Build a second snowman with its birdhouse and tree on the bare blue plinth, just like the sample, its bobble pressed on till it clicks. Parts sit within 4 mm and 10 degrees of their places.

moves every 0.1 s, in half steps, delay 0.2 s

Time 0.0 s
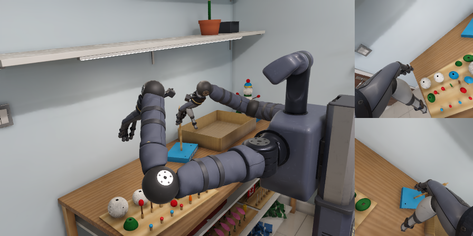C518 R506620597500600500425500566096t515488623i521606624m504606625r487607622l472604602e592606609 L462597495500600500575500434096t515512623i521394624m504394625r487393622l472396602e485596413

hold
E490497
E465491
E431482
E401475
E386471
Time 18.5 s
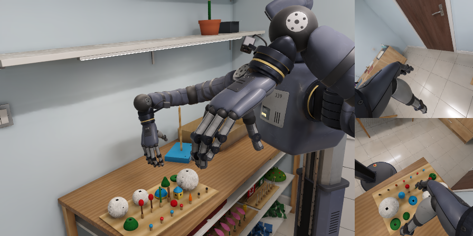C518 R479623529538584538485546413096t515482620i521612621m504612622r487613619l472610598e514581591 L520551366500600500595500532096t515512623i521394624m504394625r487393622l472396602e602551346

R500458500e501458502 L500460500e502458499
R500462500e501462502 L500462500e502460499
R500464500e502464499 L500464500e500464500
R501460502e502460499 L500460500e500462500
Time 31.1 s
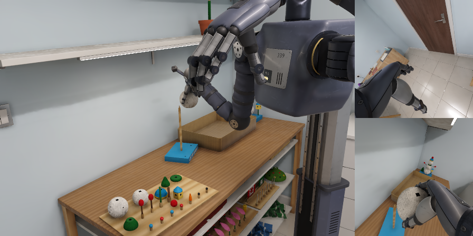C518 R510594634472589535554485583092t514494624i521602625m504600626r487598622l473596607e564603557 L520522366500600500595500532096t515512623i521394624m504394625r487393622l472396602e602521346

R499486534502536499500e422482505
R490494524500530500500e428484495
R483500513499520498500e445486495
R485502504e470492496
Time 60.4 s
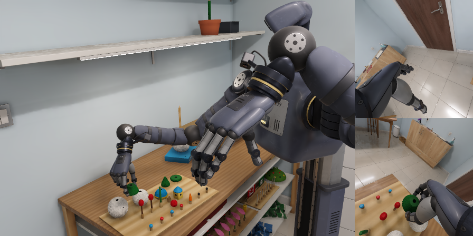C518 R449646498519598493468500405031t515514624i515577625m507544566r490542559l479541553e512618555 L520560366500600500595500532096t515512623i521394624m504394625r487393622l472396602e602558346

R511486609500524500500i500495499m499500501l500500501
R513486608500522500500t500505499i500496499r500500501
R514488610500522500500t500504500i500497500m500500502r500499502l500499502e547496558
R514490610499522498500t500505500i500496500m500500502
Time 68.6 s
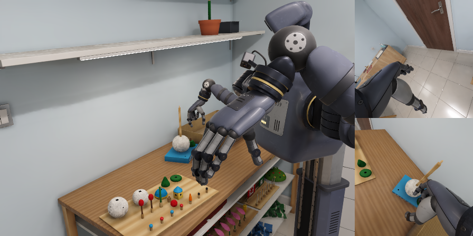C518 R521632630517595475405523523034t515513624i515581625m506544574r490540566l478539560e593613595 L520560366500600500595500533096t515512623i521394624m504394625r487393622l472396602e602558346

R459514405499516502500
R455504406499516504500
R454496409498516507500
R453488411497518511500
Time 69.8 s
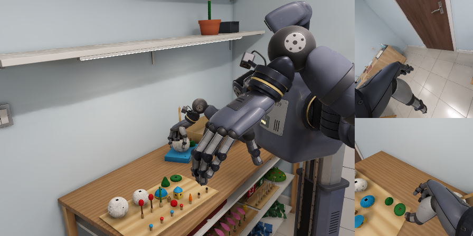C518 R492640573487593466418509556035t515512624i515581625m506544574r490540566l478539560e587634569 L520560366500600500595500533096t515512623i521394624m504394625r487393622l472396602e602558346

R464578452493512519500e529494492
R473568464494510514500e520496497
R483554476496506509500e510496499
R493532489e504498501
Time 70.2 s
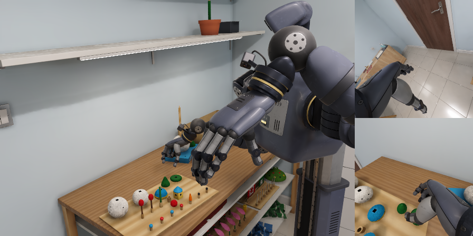C518 R482656560472588463423502564035t515512624i515581625m506544574r490540566l478539560e593635563 L520560366500600500595500533096t515512623i521394624m504394625r487393622l472396602e602558346

Re502498501
hold
hold
hold
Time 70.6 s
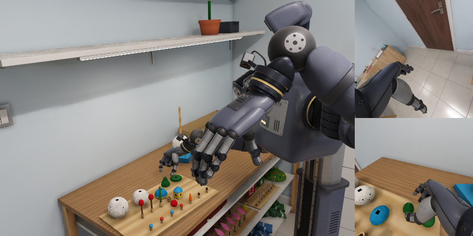C518 R479663557467587463425500566035t515512624i515581625m506544574r490540566l478539560e594634563 L520560366500600500595500532096t515512623i521394624m504394625r487393622l472396602e602558346

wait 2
R497518497e498498509
R494538493e497494518
R494546493e496498507
R495546495t500505500i500496500e496502495
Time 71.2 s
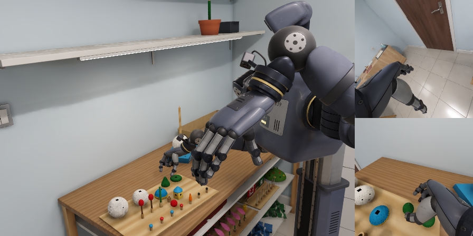C518 R479664557467587463425500566035t515512624i515581625m506544574r490540566l478539560e594634563 L520560366500600500595500533096t515512623i521394624m504394625r487393622l472396602e602558346

R495542495t500503500e496502499
R496534495t500510499i500490499m500500499r500500499l501500499e496502501
R497520497t500502500i500497500m500499500r500501500l501500500e498502499
R499508498t500503500i500496500r500500501e499500498
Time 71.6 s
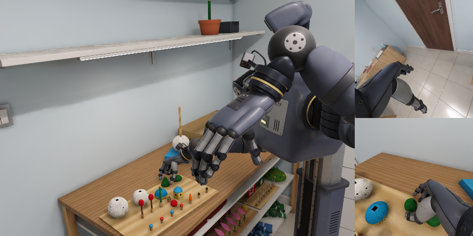C518 R478674556467587463425500566031t515515624i515578625m506544574r490540566l478539560e593634564 L520560366500600500595500532096t515512623i521394624m504394625r487393622l472396602e602558346

Rt500503501r500500501
Rm500501500
Rt499505499i500495499r500500499
Rt500515497i501484497m500500497r500500497l500500498
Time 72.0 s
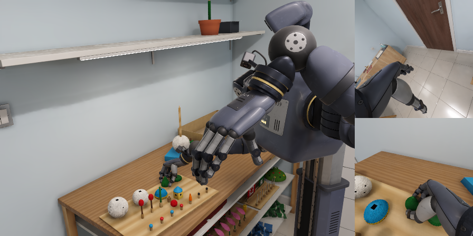C518 R478676555467587462425500566023t516520624i515572625m506543574r490540567l479539560e593634564 L520559366500600500595500532096t515512623i521394624m504394625r487393622l472396602e602558346

Rt501524493i503477493l500500497
Rt501521495i503481495m500500497r500500497
R503500503500502500500t500517496i502485496m500500497r500500497l501500497
R516484514500508500500t500514497i501488497m500500497r500500497
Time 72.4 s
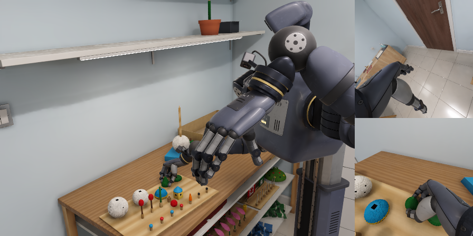C518 R478676555467587462425500566019t516522624i515569625m506543572r490540564l479539558e593634565 L520560366500600500595500532096t515512623i521394624m504394625r487393622l472396602e602558346

R533466528500514500500t500510498i501492498m500500497r500500497l501501498e535482513
R554460545500520500500t500505500i501496500m500500497r500500497l500500498e553466527
R570464559500524500500t500503500i500497500r500501498l500501499e567454531
R575468569500528500500m500501499e571446530
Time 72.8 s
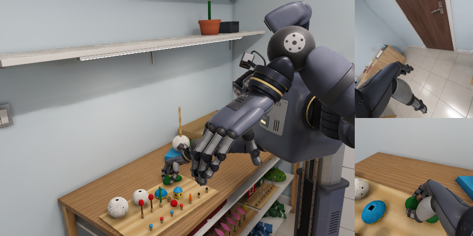C518 R481673558465587464428500570020t516522624i515570625m506543568r490540561l479539555e597633565 L520560366500600500595500532096t515512623i521394624m504394625r487393622l472396602e602558346

R572470572500528500500m500501501r499501500e565446524
R564476576500528500500m500500501r499501501l500500501e557456505
R562480580500528500500e551464490
R558482583500528500500t500503499i500497499m500500501r500500501l500500501e544468488
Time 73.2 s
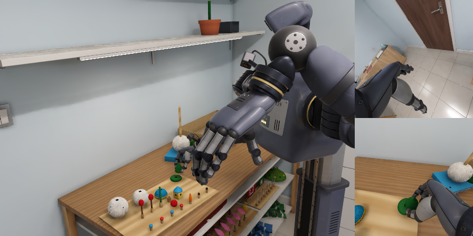C518 R496665573459587472443500582021t515521625i515571625m506544566r490541559l479540554e611622571 L520560366500600500595500532096t515512623i521394624m504394625r487393622l472396602e602558346

R556484584500530500500t500502500i500498500m500500502r500500502l500500501e536472488
R555484586500530500500m500500503l500499502e530476490
R555484586500528500500t500504499i501496499
R555484586500528500500i501496499l501500500e520486484
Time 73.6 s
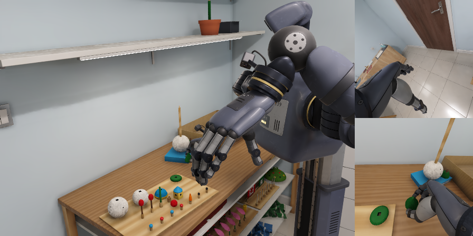C518 R509661591453586481462500593021t515521624i515571625m506544568r490541561l478540555e621614569 L520560366500600500595500532096t515512623i521394624m504394625r487393622l472396602e602558346

R555484586499530498500e516492483
R553484587501530498500t500506499i500495499e511492493
R549484588502530499500m500500499e507490504
R538488593500530500500r500500499
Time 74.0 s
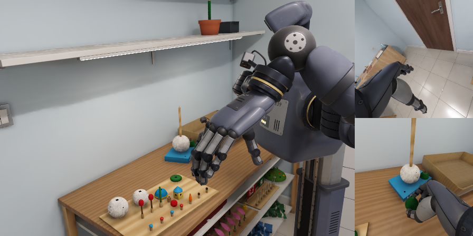C518 R520658610451586491483501599021t515521624i515571625m507544570r490541562l479540556e626610567 L520560366500600500595500532096t515512623i521394624m504394625r487393622l472396602e602558346

R523490599500530500500m500500499
R503496601500530500500
R488500601502530499500e444526545
R475502598502530499500t501506499i501494499m500500499r500500499l500500499e431526550
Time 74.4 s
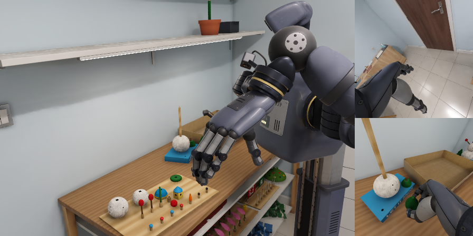C518 R529655630450587502505501600020t515522624i515571625m507544569r490541561l479540556e625610570 L520560366500600500595500533096t515512623i521394624m504394625r487393622l472396602e602558346

R467504592502528499500t501507499i501493499m500500498e425526550
R464506566502520499500i501492499r500501498l500501498e432522540
R468508540502514499500t501508499i501492499m500501498r500501498
R480504518t501506499i501493499m500501498r500501498
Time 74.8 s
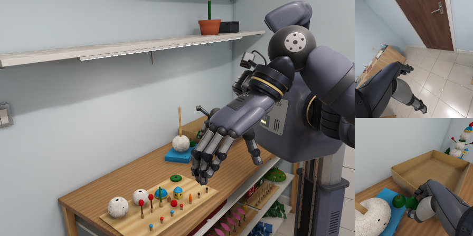C518 R525655652451586513526501597020t515522624i515570625m507544568r490541560l479540555e612615580 L520560366500600500595500532096t515512623i521394624m504394625r487393622l472396602e602558346

Rt500505499i500495499m500500499r500500499
Rm500499501r500500501l500500501
R499500498t500504500i501496500m500499502r500499502
Rt500503500i501497500m500500503r500499502l501499502
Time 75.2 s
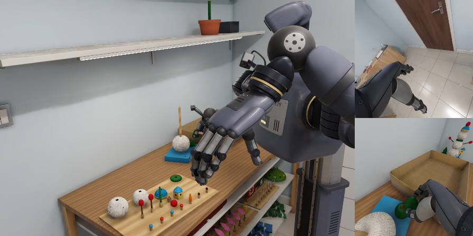C518 R520656657452586516532500595021t516522624i515570625m507545566r490542558l478541553e605617583 L520560366500600500595500532096t515512623i521394624m504394625r487393622l472396602e602558346

Rm500500503r500499502l501499502
Ri500497499m500500503r500500502
Rt500502499i500498499r500500502l500500502
Rt500502500m500500502r500500502
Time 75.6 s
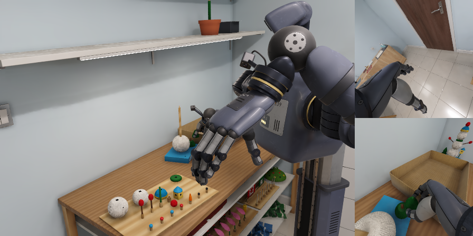C518 R520656657452586516532500595021t516521625i515570626m507544569r490541561l479540555e605617583 L520560366500600500595500532096t515512623i521394624m504394625r487393622l472396602e602558346

hold
R496500501t500505499i500495499
R478500502t500506499m500500499r500500499l500500499
R459500501t500505499m500500498
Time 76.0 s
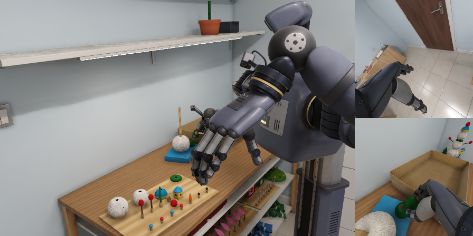C518 R520656657452586516532500595021t516521625i515571625m507543571r490541563l479540557e604617583 L520560366500600500595500532096t515512623i521394624m504394625r487393622l472396602e602558346

R461506500499500498500t500504500
R478514502i501496500
R492518500
R498518501t500503500i500497500m500500501e498500501
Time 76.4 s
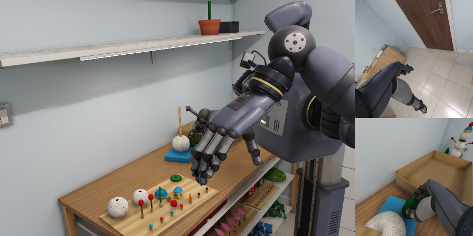C518 R513657658453587516532500595020t515522625i515570625m507543570r490541562l478540556e599619585 L520560366500600500595500532096t515512623i521394624m504394625r487393622l472396602e602558346

R502512499t500502499
Ri500497499r500500501l501500501
Rm500500501
Rt500502500i501498500m499500502
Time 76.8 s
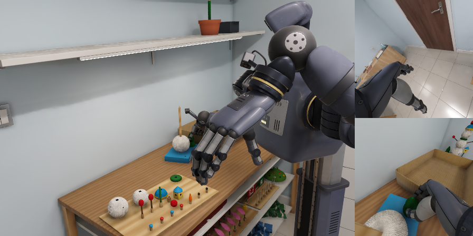C518 R513660658453587516532500595021t515521625i515571626m507543570r490541562l478540556e598619585 L520560366500600500595500532096t515512623i521394624m504394625r487393622l472396602e602558346

R500500500r500500501
R500504500t500504500i500497500
R500508500
R501510498t500502499
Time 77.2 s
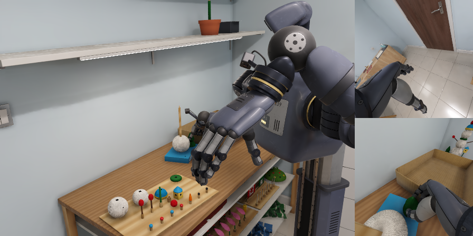C518 R513661658453587516532500595021t515521625i515571626m506543572r490541564l479540557e598619585 L520560366500600500595500532096t515512623i521394624m504394625r487393622l472396602e602558346

R501510498t500501500i500498500
R500508500i500499500
R500504500t500499500i500501500
Rt500498500i500502500
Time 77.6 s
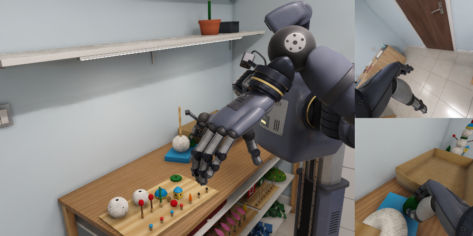C518 R513663657453587516532500595021t515521625i515571626m506543572r490541564l479540557e598620585 L520560366500600500595500533096t515512623i521394624m504394625r487393622l472396602e602558346

Rt500497500i500504500
Rt500496500i500505500
Rt500495500i500506500m500500501r500500501l500500501
hold
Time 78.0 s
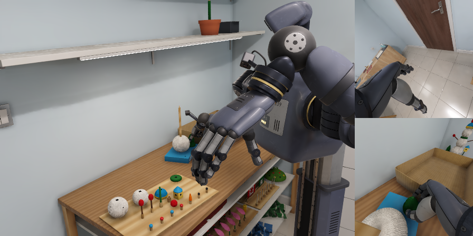C518 R513663657453587516532500595025t515519625i515574626m506543572r490541564l479540557e598620584 L520560366500600500595500532096t515512623i521394624m504394625r487393622l472396602e602558346

Rm500500502r500500502l500500501
Rl500499501
R498498501
hold
hold
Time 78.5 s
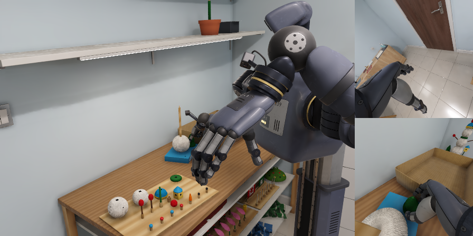C518 R513663657453587516532500595032t515515625i515579626m506543574r490541566l479539559e598620584 L520560366500600500595500532096t515512623i521394624m504394625r487393622l472396602e602558346

hold
R508480498
R513460496
R517452493
R517452493
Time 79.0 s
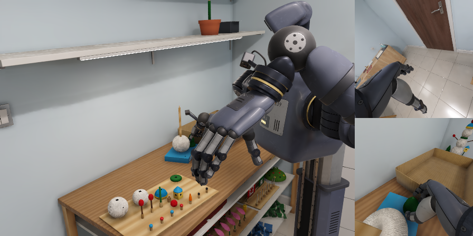C518 R513661657453587516532500595032t515515625i515579626m506543574r490541566l479539559e598620584 L520560366500600500595500532096t515512623i521394624m504394625r487393622l472396602e602558346

R513458496e519482507
R512468499e515484508
R506482498e507492504
Re502498501
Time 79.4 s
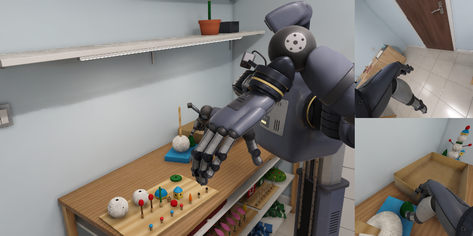C518 R517651656453587516532500595032t515515625i515579626m506543574r490541566l479539559e602617585 L520560366500600500595500532096t515512623i521394624m504394625r487393622l472396602e602558346

hold
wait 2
Ri500500499
Rt500494501i500508499m500501505r500500501
Rt499478499i501524496m499513524r499501515l500499504
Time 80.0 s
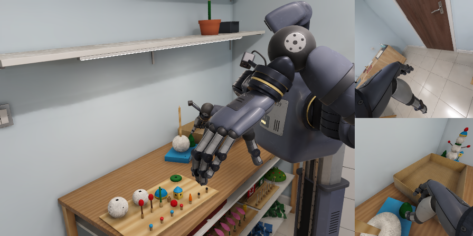C518 R517649656453587516532500595032t515515625i515579626m506543574r490541566l479539559e603616586 L520560366500600500595500533096t515512623i521394624m504394625r487393622l472396602e602558346

Rt499463492i504536490m498546539r496523541l499506529
Rt500462485i506538483m498576527r494563544l494540545
Rt501472483m499571506r496580521l488577524
Rt498486489i502513492r500563496l491576493
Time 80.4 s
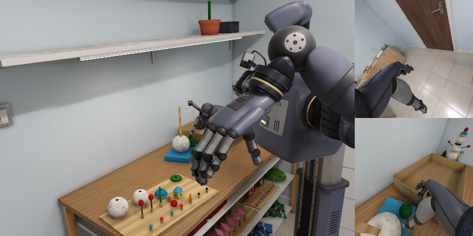C518 R517649656453587516532500595092t514485621i518610619m504573611r488552599l479540580e603616586 L520560366500600500595500532096t515512623i521394624m504394625r487393622l472396602e602558346

Rt500495495r503530490l498541482
Rt501498498i500502499r502511494l501514488
R496498495t501503503i500496504m500496504r501497503l503496504
R483492469500498500500t500512509i500487510m500488510r500489509l503490510
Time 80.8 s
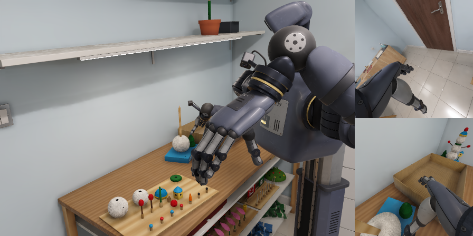C518 R517649656453587516532500595096t514464607i521629608m504630609r487628607l469621588e603616586 L520560366500600500595500532096t515512623i521394624m504394625r487393622l472396602e602558346

R469486440i500487510m500488510r500488509l502489510
R457480421502496499500t500510506i500486509m500487508r500488508l501488509
R452480409503494497500t500506504i500487508m500487508r500488507l500490507e481514497
R449482406501494498500i500488506m500488505r500489506e475512501
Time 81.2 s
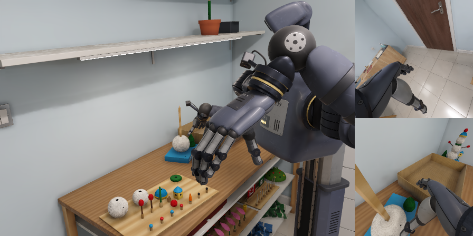C518 R513647647453587516531499595096t515475615i521617617m504618619r487618615l472611598e602617585 L520560366500600500595500533096t515512623i521394624m504394625r487393622l472396602e602558346

R449484406502494499500t500503502i500493503m500495503r500491503l500497502e467516501
R447486407502494499500t500505503i500496502m500495501r500497501e458520499
R447490405501496498500t500509504r500498500e450522499
R449494404501496498500t500506503i500498501e444520499
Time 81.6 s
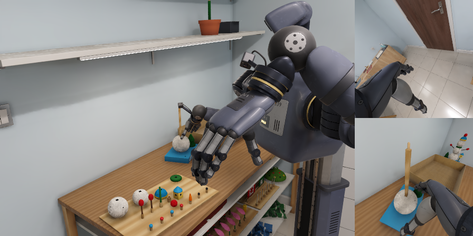C518 R502643627453587516527497596096t515481620i521604624m504606625r487604621l472603603e597621584 L520560366500600500595500533096t515512623i521394624m504394625r487393622l472396602e602558346

R449500404501494498500t500506502e441522496
R447502405501494498500t500504502e436522493
R447502405501494498500t500505501i500499500m500498500e430522488
R449502406501494498500t500502501i501500500m500499500e427522483
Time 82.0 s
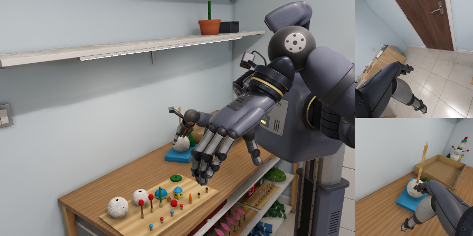C518 R491642606454587516524495597096t515489623i521602625m504603625r487603621l472602603e585626583 L520560366500600500595500533096t515512623i521394624m504394625r487393622l472396602e602558346

R449502406501494498500i500501500e425522477
R449502404i500501500m500501500e421520470
R449502404502494499500t500499500e425528446
R449502406501494498500e434538412
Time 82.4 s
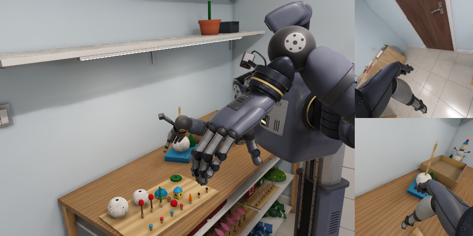C518 R480642586455588516520492598095t515492624i521603625m504602625r487603621l472602603e569630580 L520560366500600500595500533096t515512623i521394624m504394625r487393622l472396602e602558346

R449502404501494498500e441540385
R448502402501494498500e449534375
R449502404502494499500e452520387
R449502404502496499500
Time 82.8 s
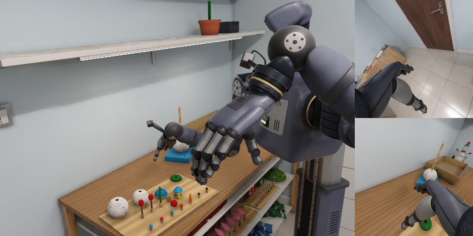C518 R469643565456588516516490598096t515491624i521602625m504603625r487603621l472602603e554638563 L520560366500600500595500532096t515512623i521394624m504394625r487393622l472396602e602558346

R449504404502496499500
R449506406502494499500
R449508406501494498500
R449510406501494498500
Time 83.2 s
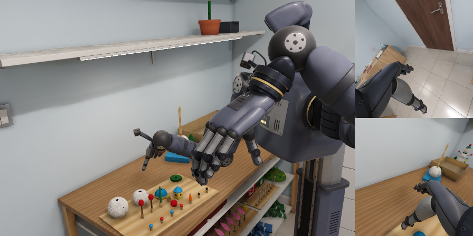C518 R457643544456588516513488598096t515491624i521602625m504603625r487603621l472602603e543639542 L520560366500600500595500533096t515512623i521394624m504394625r487393622l472396602e602558346

R449514406502494499500e454478440
R449520406502494499500e457474441
R450524408e458470439
R452526408501496498500e458464437
